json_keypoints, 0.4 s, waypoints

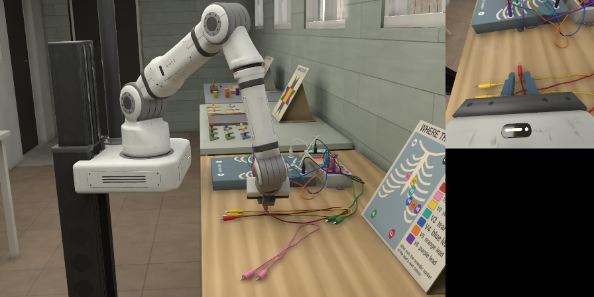R 421 -120 841, -5 79 -62, 100 6 0, 21. Base. Camera 410 -1461 1312, -8 97 -23, 100 7 -3
{"arm": {"points": [426.5, -214.7, 915.1, 400.6, -121.5, 841.2, 441.2, -119.1, 841.2]}, "base": [0.0, 0.0, 0.000]}

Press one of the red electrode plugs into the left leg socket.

{"arm": {"points": [427.9, -186.6, 889.0, 399.6, -94.1, 815.2, 440.1, -90.7, 815.2]}}
